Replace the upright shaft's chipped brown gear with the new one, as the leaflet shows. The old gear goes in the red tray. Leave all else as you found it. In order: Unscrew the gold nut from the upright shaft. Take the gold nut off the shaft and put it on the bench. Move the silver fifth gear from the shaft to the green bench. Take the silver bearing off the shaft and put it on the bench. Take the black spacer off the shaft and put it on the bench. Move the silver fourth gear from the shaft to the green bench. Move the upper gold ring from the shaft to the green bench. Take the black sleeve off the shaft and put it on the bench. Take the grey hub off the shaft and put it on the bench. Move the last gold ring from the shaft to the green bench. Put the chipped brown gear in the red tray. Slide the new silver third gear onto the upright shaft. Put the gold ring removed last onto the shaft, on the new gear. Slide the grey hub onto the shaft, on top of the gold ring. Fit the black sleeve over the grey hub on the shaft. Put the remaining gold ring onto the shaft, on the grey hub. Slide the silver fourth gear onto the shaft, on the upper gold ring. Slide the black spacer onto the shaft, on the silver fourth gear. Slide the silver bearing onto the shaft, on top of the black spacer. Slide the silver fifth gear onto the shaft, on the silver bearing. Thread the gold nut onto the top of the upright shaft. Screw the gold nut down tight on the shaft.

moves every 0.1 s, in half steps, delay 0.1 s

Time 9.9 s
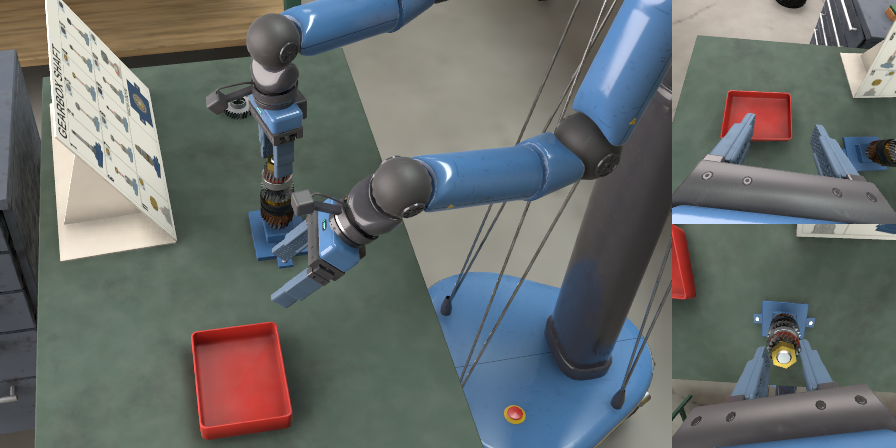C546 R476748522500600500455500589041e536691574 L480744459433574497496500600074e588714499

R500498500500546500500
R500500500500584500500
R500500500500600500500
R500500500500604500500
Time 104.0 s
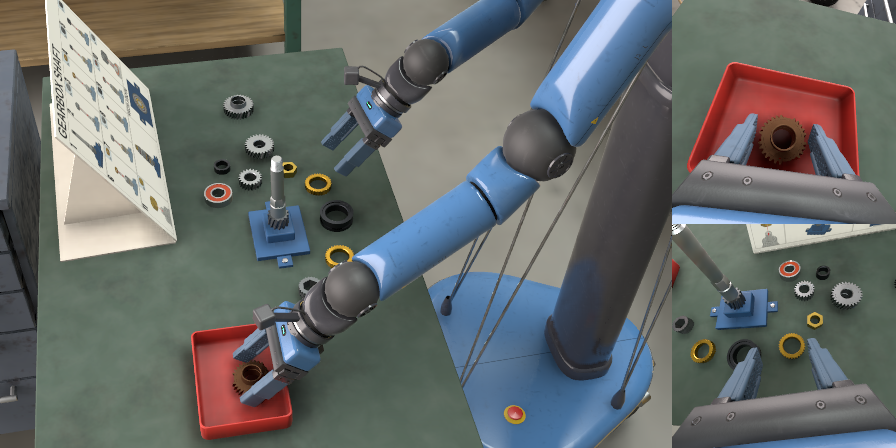C546 R499771551437574478467500595061e590717622 L467785445435574486479500598068e568705488

R469492535500514500513 L502450499
R456492551500518500500 L506430498500502500500
R447494564500518500500 L508414494500504500500
R440496569500518500500 L511404491500506500500
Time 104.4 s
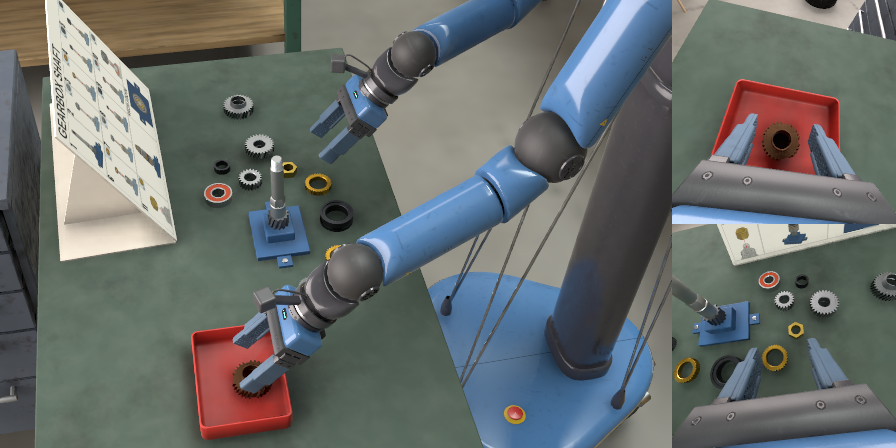C546 R490770562435574486479501598061e590717620 L468770444434574486480500598068e574709491

R440498569503518501500 L514406487
R440500569503520501500 L514420487502504499500
R442500568500520500500 L512440488502504499500
R439502567500518500500 L508466492500504500500
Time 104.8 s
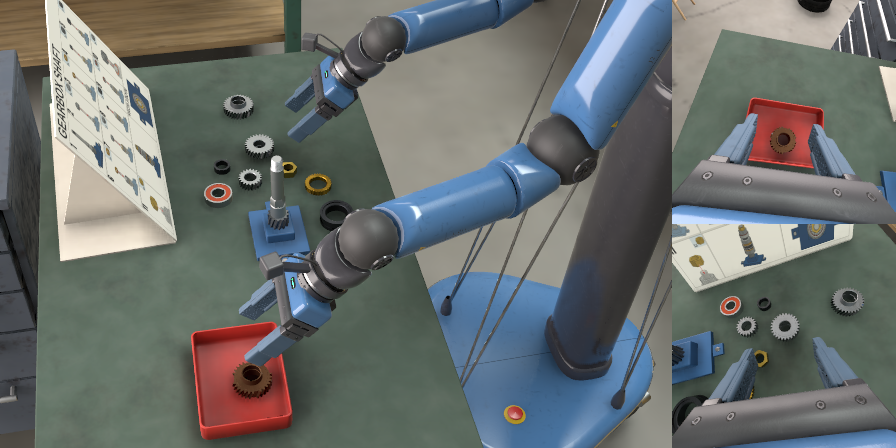C546 R477770577434575495493500600074e586717617 L471752441434574489483500599068e577710491

R439502567501518502500
R440504569501518502500
R442506568500518500500
R439510567502520499500
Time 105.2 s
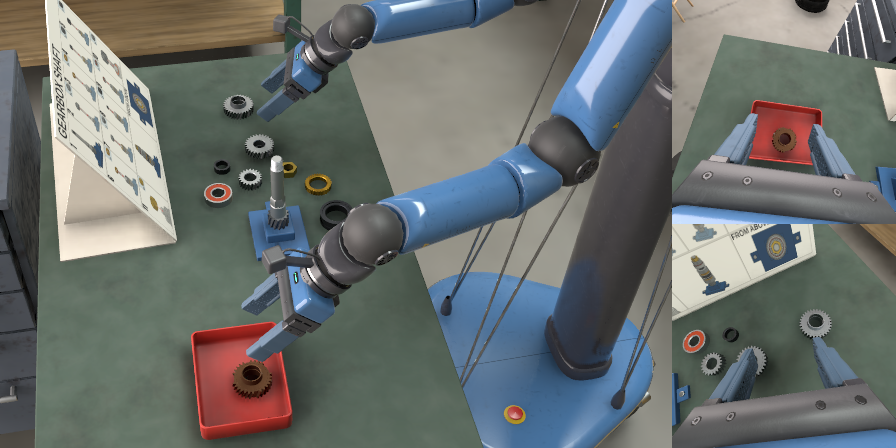C546 R463771592433574504507501600074e578717614 L472751441434574490484500599068e577710491

R442512563502520499500
R456514549500518500500
R469516535501516502500
R485510517501512502500
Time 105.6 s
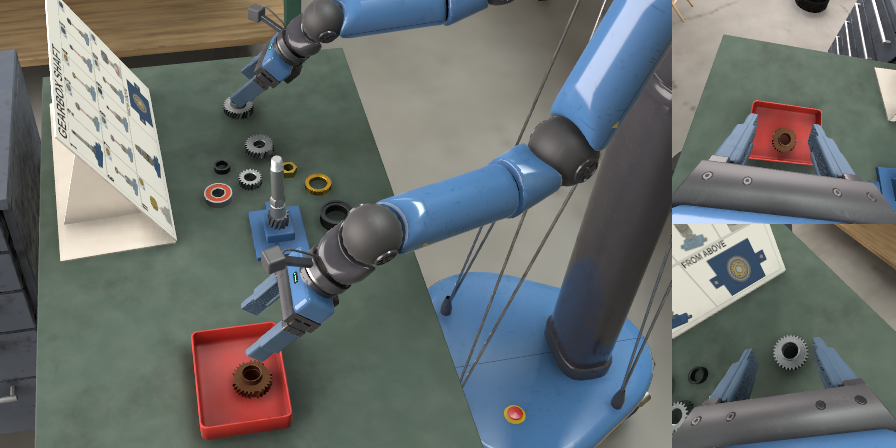C546 R453775604434574513520500598074e568716612 L471751441434574490484500599068e577710491

R497502503
R502500499
hold
R500504500
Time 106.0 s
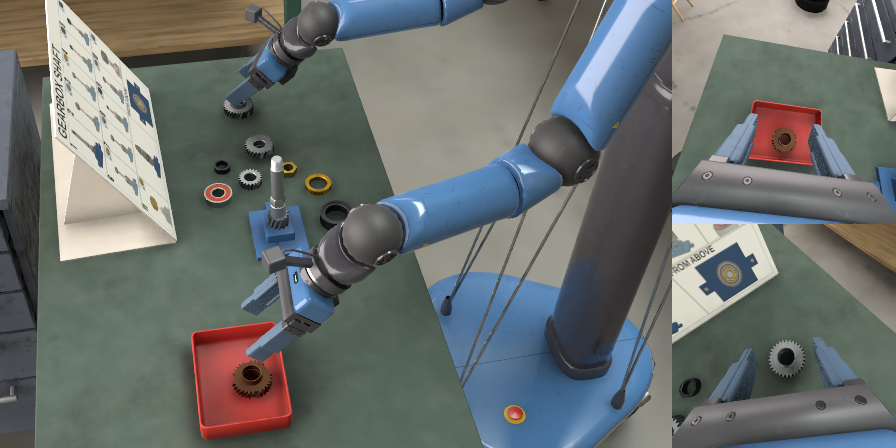C546 R453775604435574515523500597074e568716612 L472751441434574490484500599068e577710491

R492528501
R484550503
R487546501
R496532500
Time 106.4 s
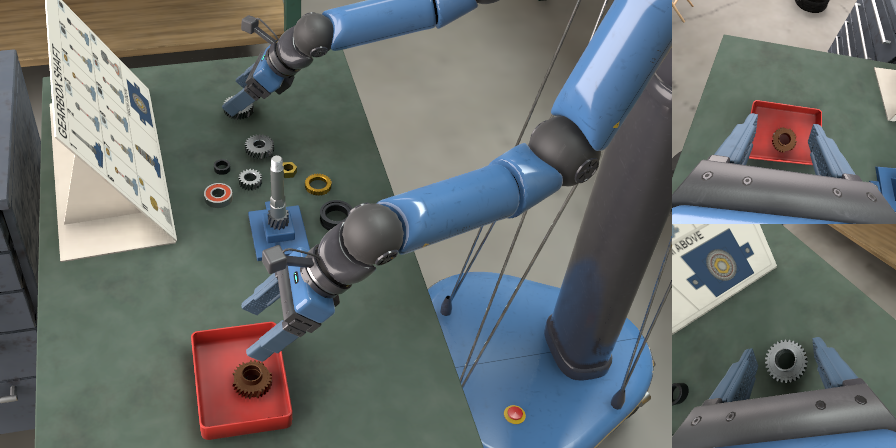C546 R450783605435574515523500597074e563715611 L471751441434574490484500599068e577710491

R500514500
hold
hold
R502500499500500500474
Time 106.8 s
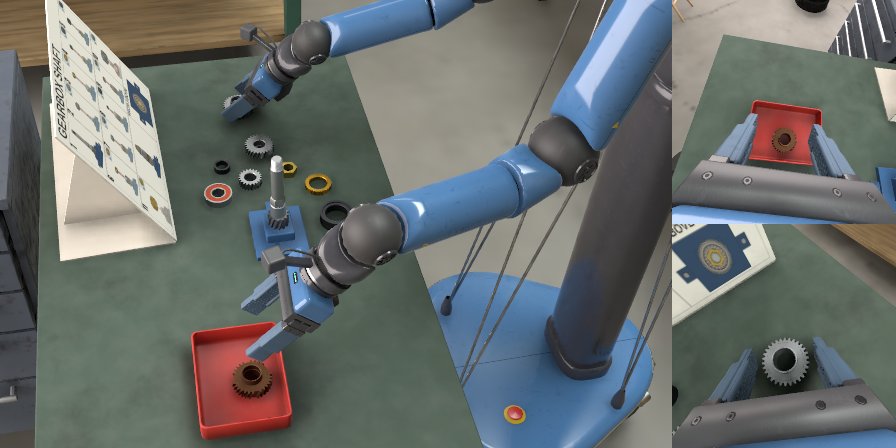C546 R450785605435574515523500597074e562714611 L471751441434574490484500599068e577710491

R500502500
hold
hold
hold
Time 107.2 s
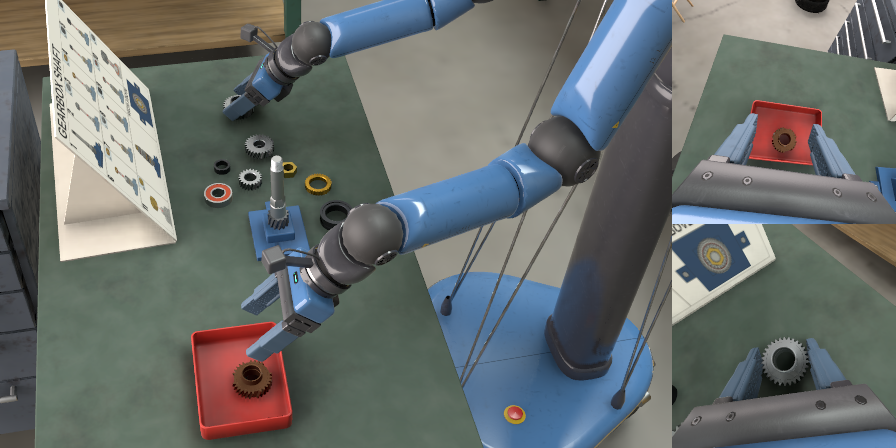C546 R450786605435574515523500597058e562714611 L471751441434574490484500599068e577710491

hold
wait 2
R500478500
R501454497500498500500
R507438475500494500500
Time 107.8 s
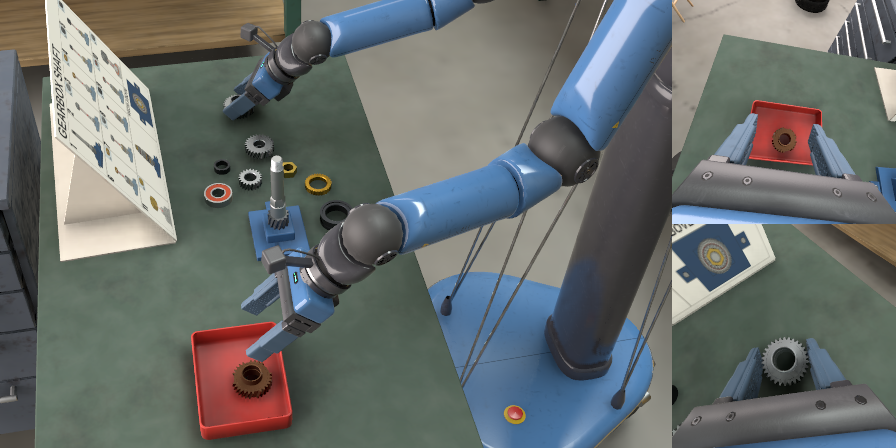C546 R450783605435574515522500597058e564715611 L471751441434574490484500599068e577710491

R516432450500490500500
R520434433500486500500
R520438424500486500500
R521444422500486500500
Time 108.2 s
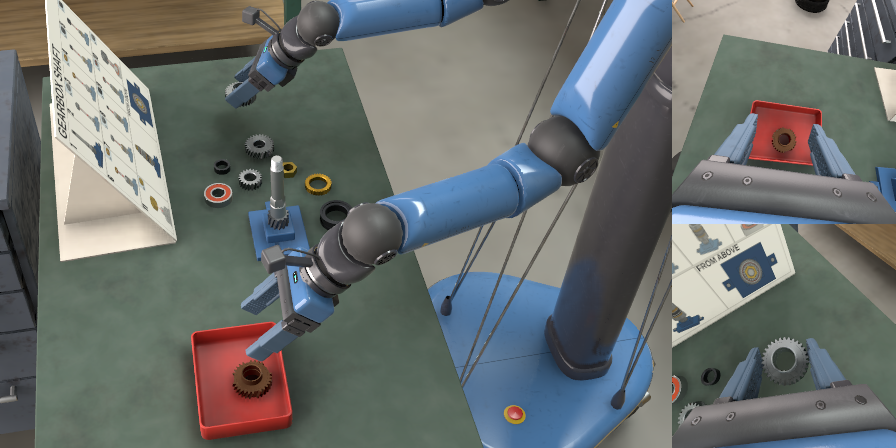C546 R453769593434574509514500599058e569716610 L472751441434574490484500599068e577710491

R523446421500486500500
R522448419500486500500
R522448419500486500500
R524448418498486501500
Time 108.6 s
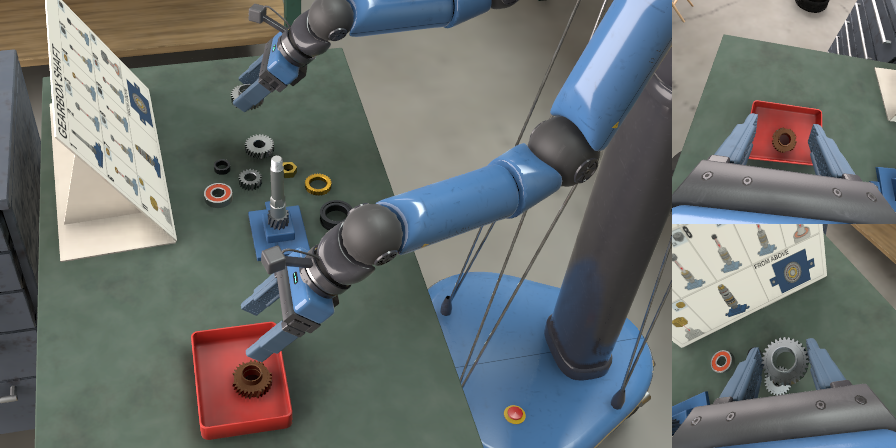C546 R458757576434575503504500600058e569716608 L471751441434574490484500599068e577710491

R525450416498486501500
R525454416500486500500
R523456416500486500500
R523456415500486500500
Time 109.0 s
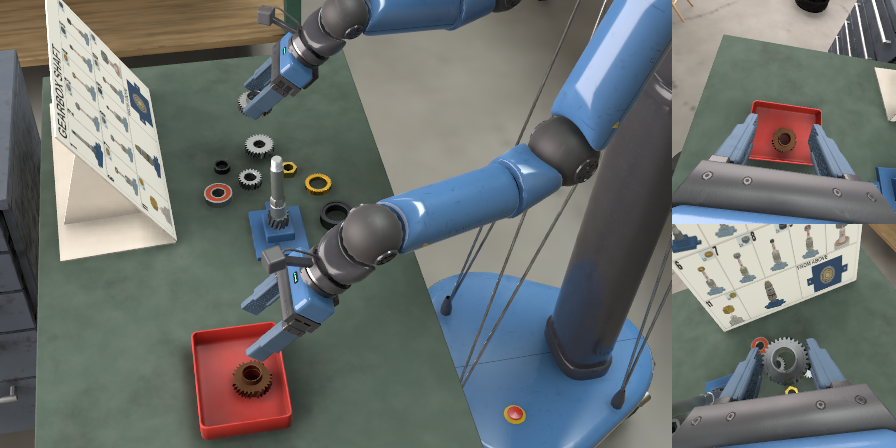C546 R464747557433575496493500600058e568715604 L471751441434574490484500599068e577710491

R525458416500486500500
R526460413498486501500
R526464413498486501500
R526470413500486500500
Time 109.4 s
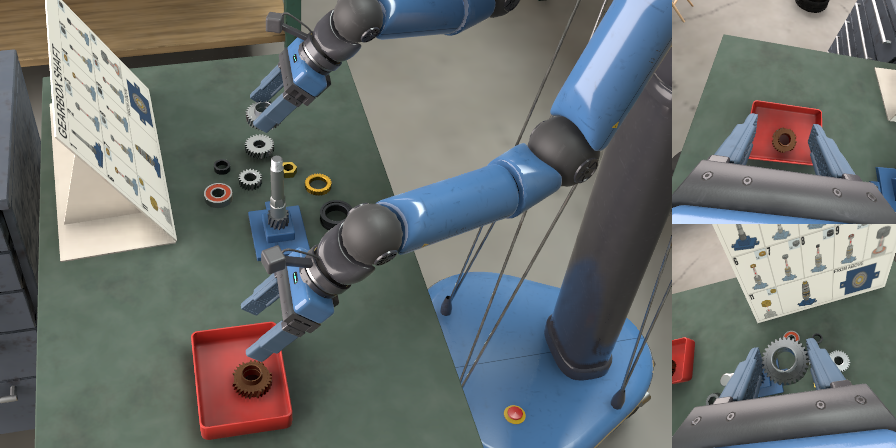C546 R469738538434574488483500599058e564713596 L471751441434574490484500599068e577710491

R526480417500486500500
R521500437500486500500
R512516460500488500500
R506520482498492501500
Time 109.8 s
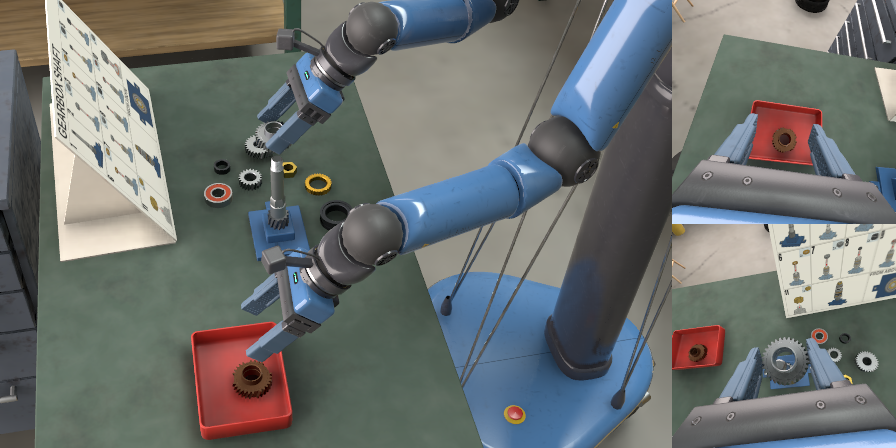C546 R474736522436574482473499596058e563711591 L471751441434574490484500599068e577710491

R503518497
R502512504
hold
hold
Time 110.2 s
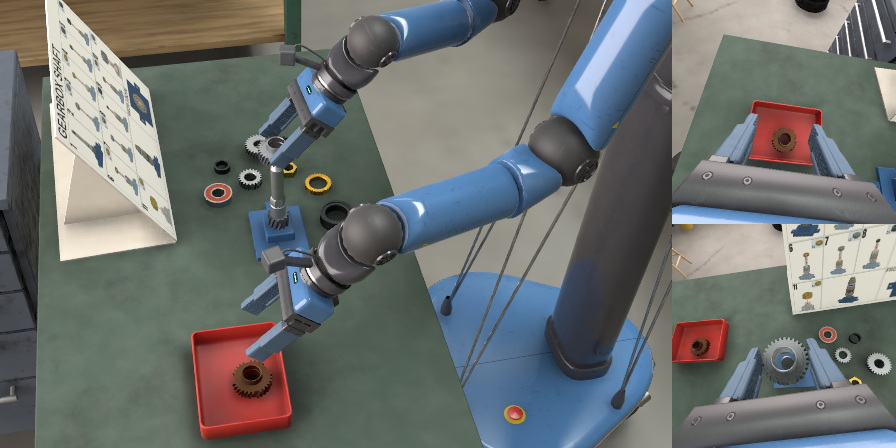C546 R474740521436574480470500596058e563711592 L471751441434574490484500599068e577710491

R502498499
hold
hold
R500534500
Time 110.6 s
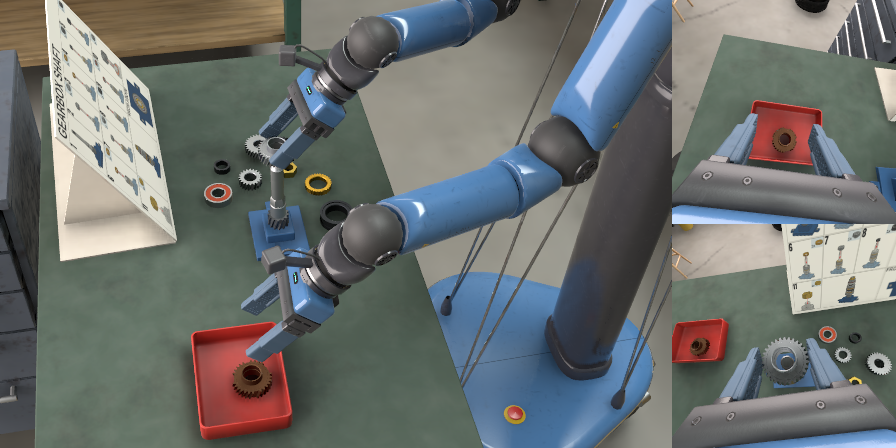C546 R474740521436574480471500596058e563711592 L471751441434574490484500599068e577710491

R500570500
R501580502
R503574501
R503560501
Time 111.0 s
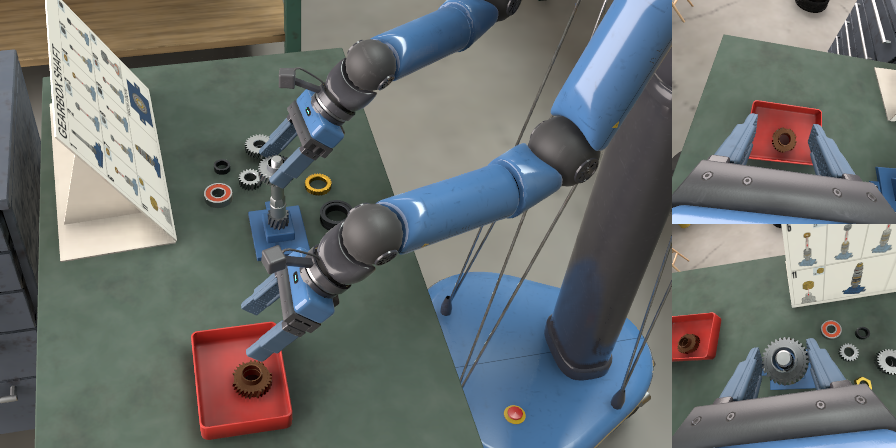C546 R474754521436574480471500596058e564712592 L471751441434574490484500599068e577710491

R503544501
R501534502
R501532502
R502534499
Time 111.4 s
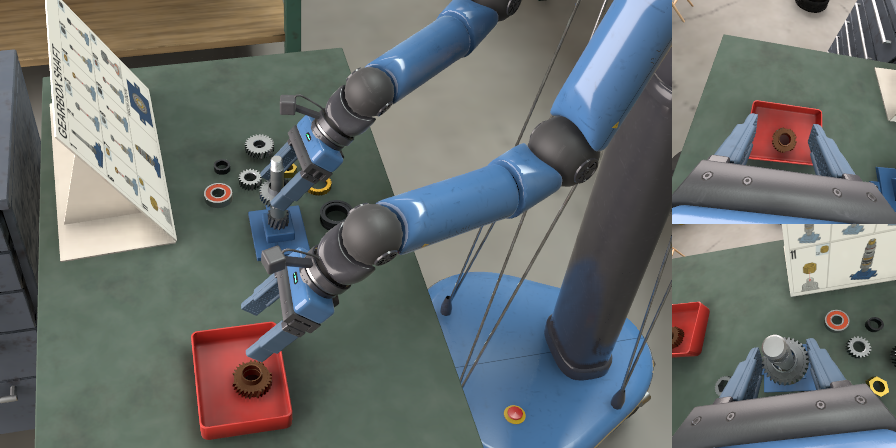C546 R474764521436574480471500596058e564712592 L471751441434574490484500599068e577710491

R502536499
R500530500
R501522502
hold
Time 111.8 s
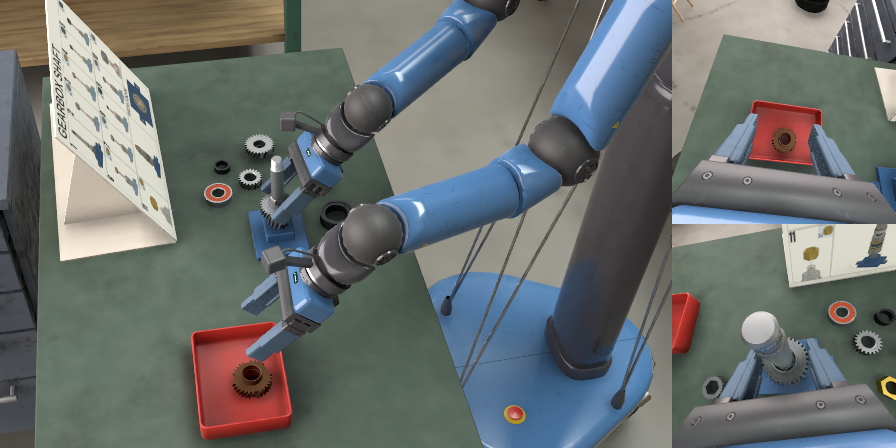C546 R474772521436574480471500596058e563711591 L471751441434574490484500599068e577710491

R502502499
hold
hold
R500502500502500499514
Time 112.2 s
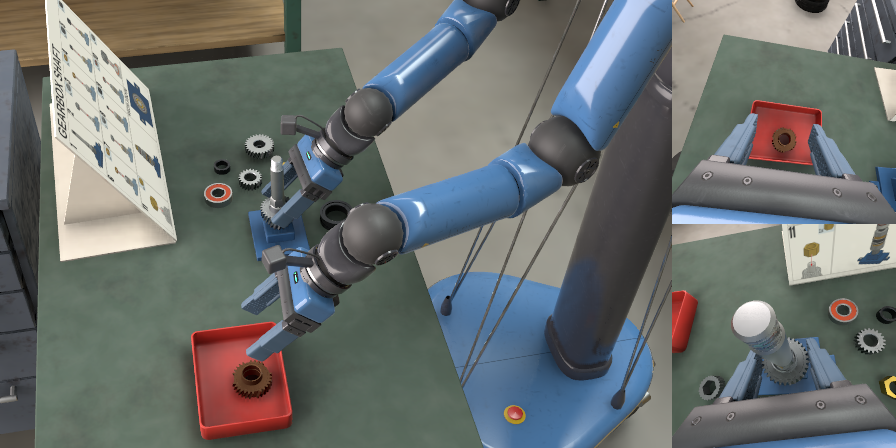C546 R474773521436574480471500596058e563711591 L472751441434574490484500599068e577710491

hold
R500502500500500500500
hold
hold
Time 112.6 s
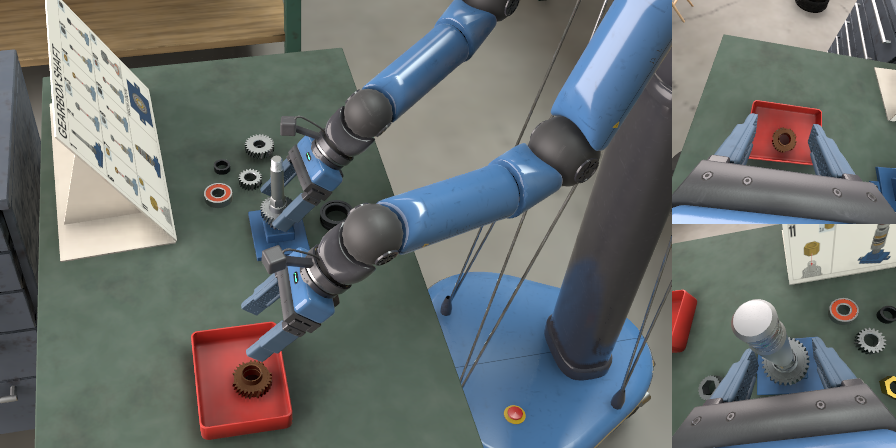C546 R474773521436574480471500596072e563711591 L471751441434574490484500599068e577710491

hold
R516490508
R534480514
R548472517
R559468512500498500491
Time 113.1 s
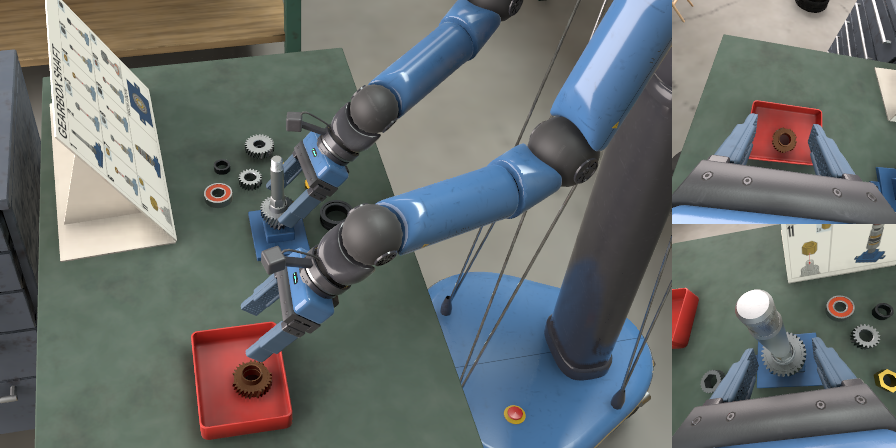C546 R479770523436574480471500596072e568713596 L471751441434574490484500599068e577710491

R570480490500488500500
R577496466500478500500
R573516446500474500500
R562530435500472500500
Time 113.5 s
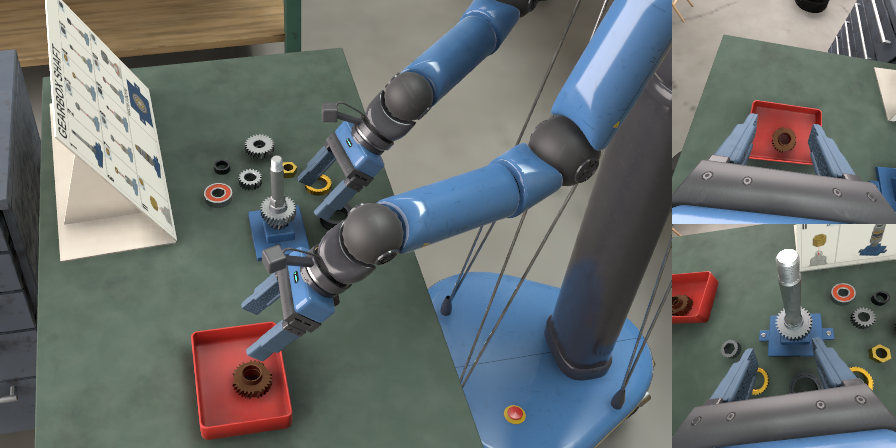C546 R494767519438574473460500592067e575715600 L472751441434574490484500599068e577710491

R540536446500472500500
R521536463499474498500
R508522484499484498500
R503506497
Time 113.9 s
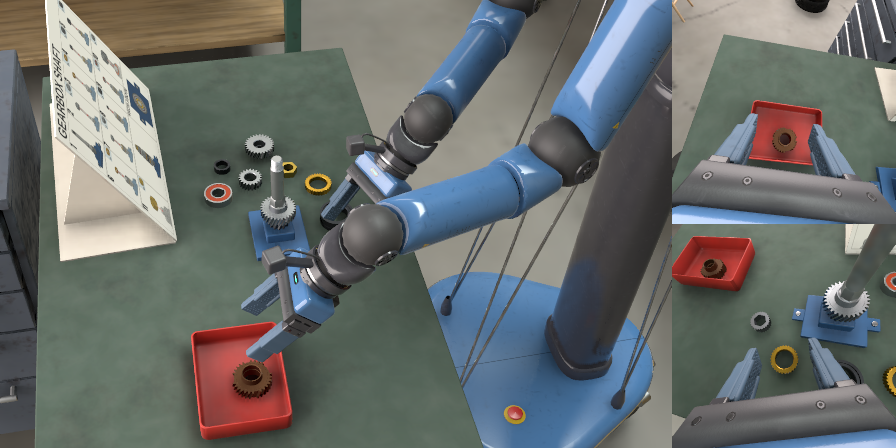C546 R502774509444574463444499583063e574715598 L472751441434574490484500599068e577710491

hold
hold
R494528496
R485554491
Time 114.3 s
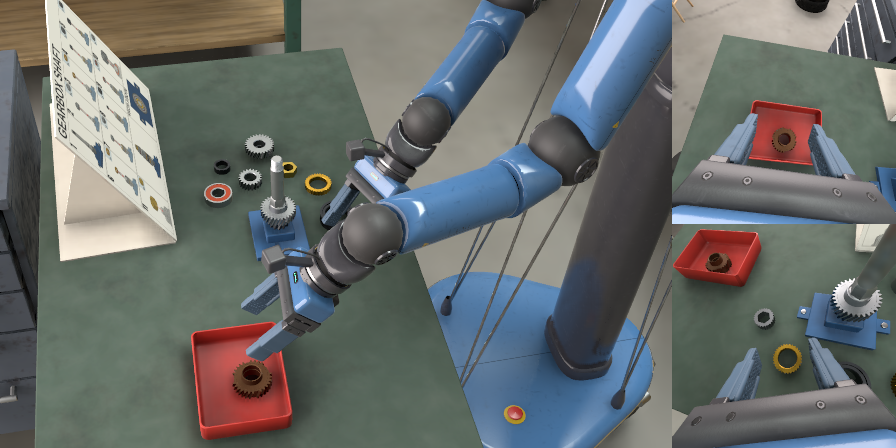C546 R502776508445574462443500582063e573715597 L472751441434574490484500599068e577710491

R488550492
R497532497
R500514500
hold
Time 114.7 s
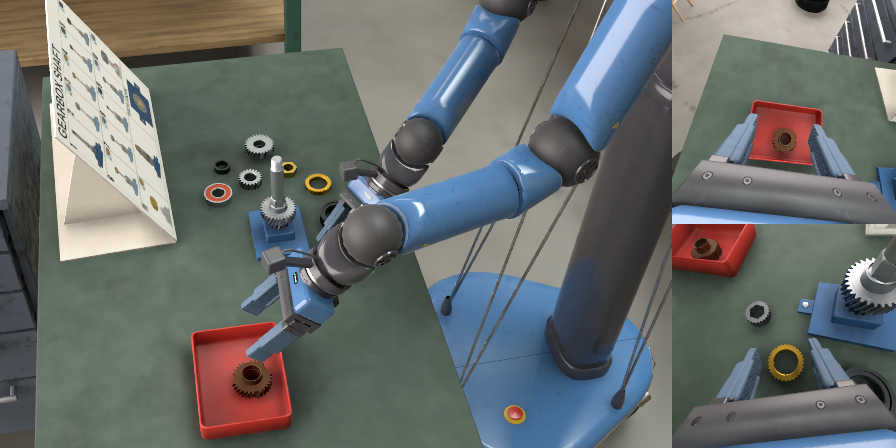C546 R500785507445574462443500582063e571713593 L471751441434574490484500599068e577710491

R503498501
R503500501500500500473
hold
hold
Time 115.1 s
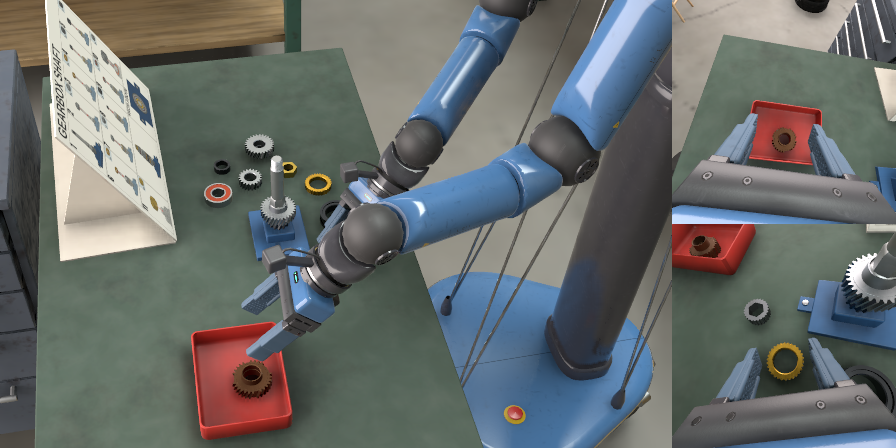C546 R500785507445574462443500582063e571713593 L472751441434574490484500599068e577710491

hold
R500500500
hold
hold
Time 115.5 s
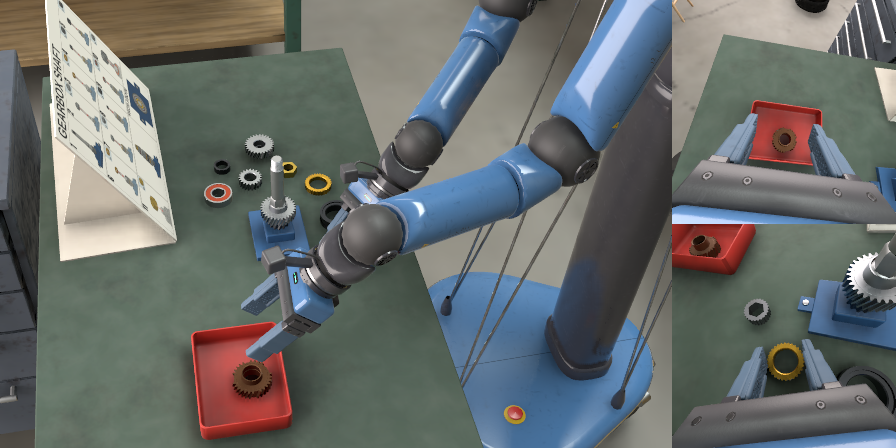C546 R500785507445574462443500582047e571713593 L471751441434574490484500599068e577710491

hold
R500478500
R498452501
R495428504500506500500
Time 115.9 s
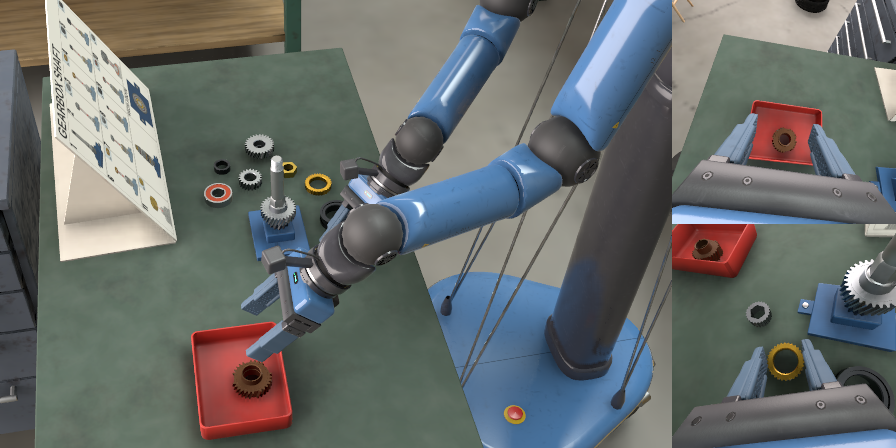C546 R500781507445574462443500582047e572714595 L471751441434574490484500599068e577710491

R490410507500512500500
R481402510500514500500
R469404515500514500500
R460406519500514500500
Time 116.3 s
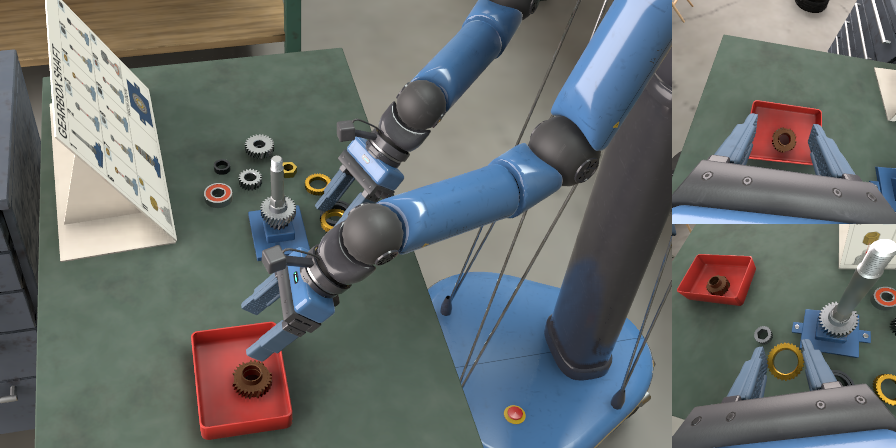C546 R496760509442575467450500587047e572714596 L472751441434574490484500599068e577710491

R455408521500514500500
R450412525501514502500
R443418530501514502500
R436430533500514500500
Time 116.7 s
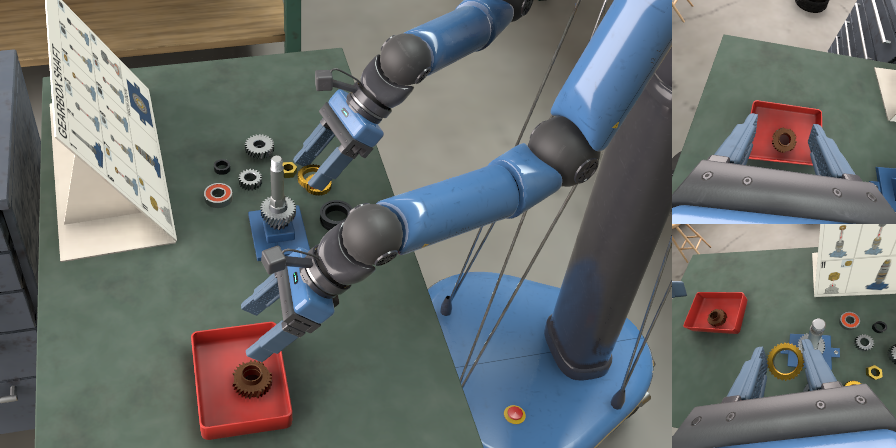C546 R485741515439574473460500591047e568713594 L471751441434574490484500599068e577710491

R433444532500514500500
R450482525500514500500
R470516517501514502500
R488528507
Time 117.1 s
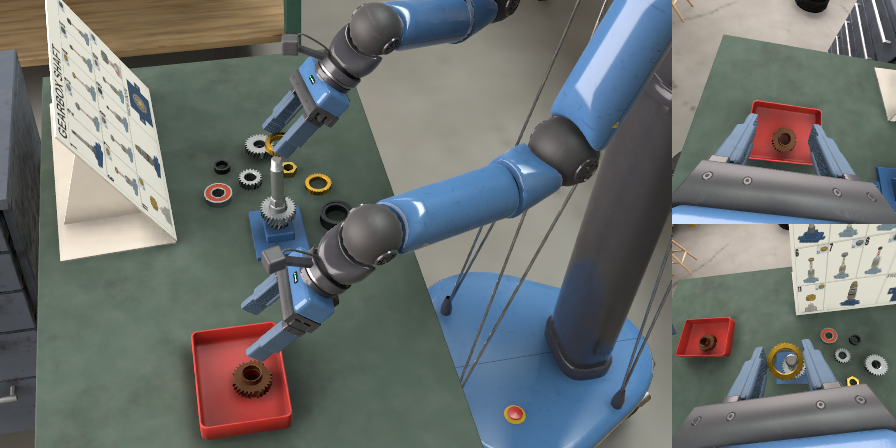C546 R474737521436575480470500595047e563711591 L471751441434574490484500599068e577710491

R498522501
R503512501
hold
hold
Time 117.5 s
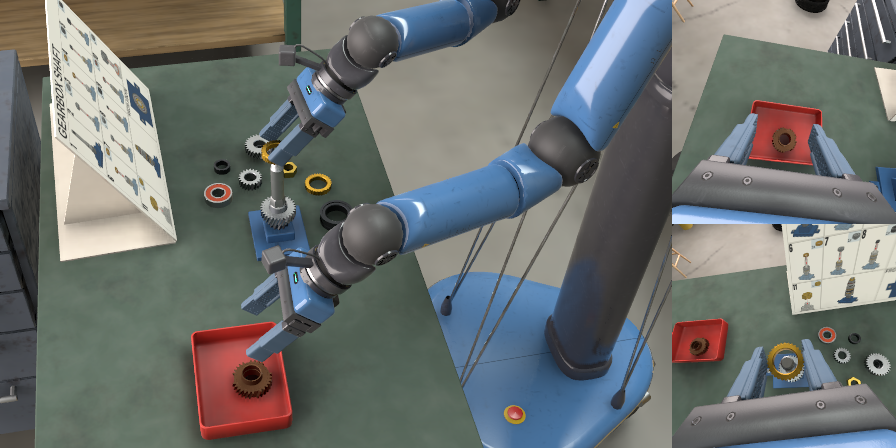C546 R474740521436574480470500595047e563711591 L472751441434574490484500599068e577710491

hold
R500514500
R499530498
R500542500
R501552502
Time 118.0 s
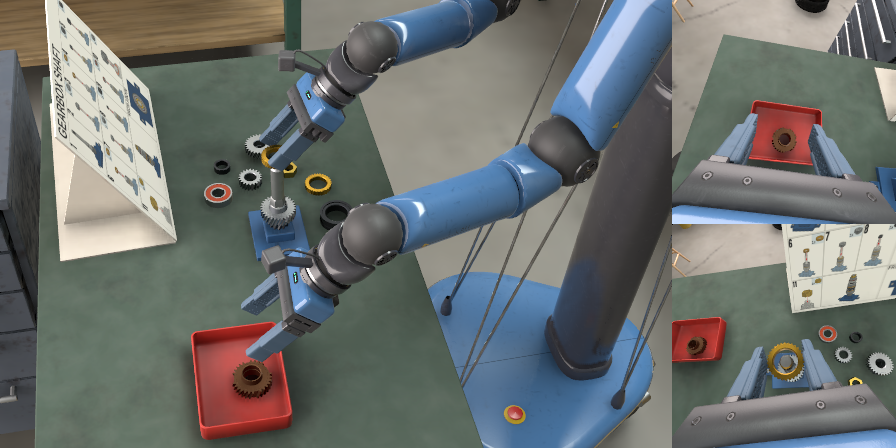C546 R474744521436574480470500596047e564712592 L471751441434574490484500599068e577710491

R501570502
R500582500
R502576499
R502560499
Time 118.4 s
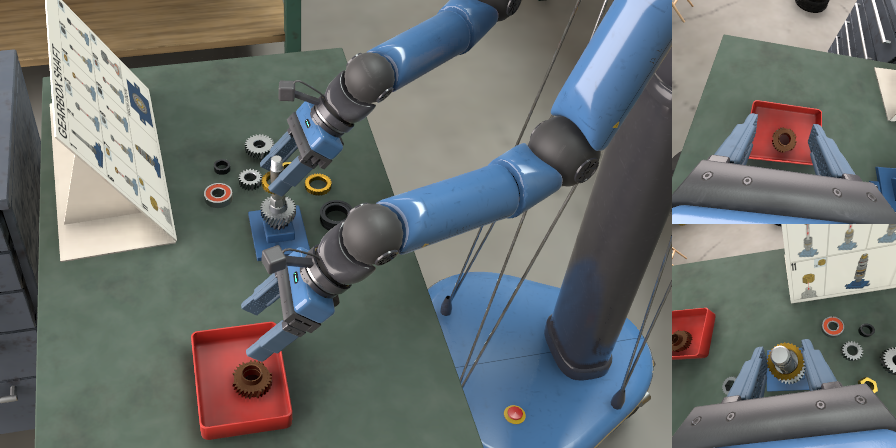C546 R473758521436574481470499596047e564712592 L472751441434574490484500599068e577710491

R503542501
R503528501
hold
R500502500
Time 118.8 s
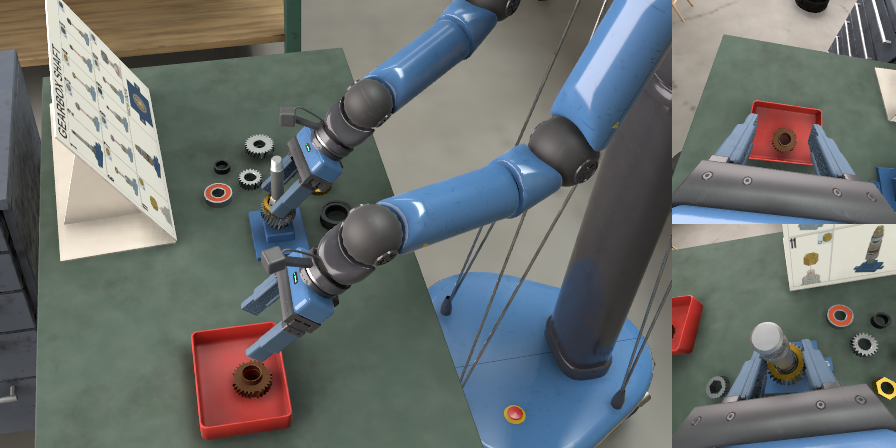C546 R474769521436574480470500595047e563711591 L471751441434574490484500599068e577710491

hold
hold
R500502500499500498514
hold
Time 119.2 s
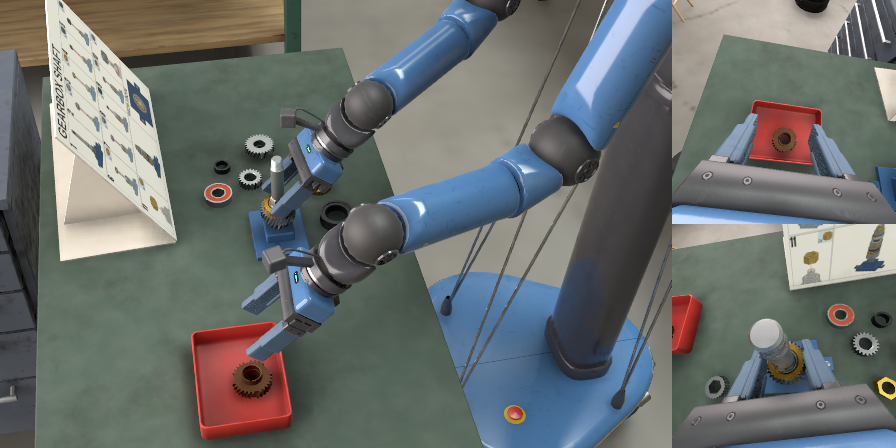C546 R474769521436574480470500595047e563711591 L472751441434574490484500599068e577710491

hold
hold
hold
hold
